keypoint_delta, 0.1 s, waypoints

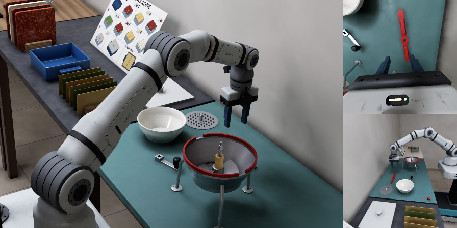R 255 919 1564, 0 100 0, 89 1 46, 54. Camera 1880, 3 50 87, 100 -5 0

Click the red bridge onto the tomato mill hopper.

R511580534502501495496501506
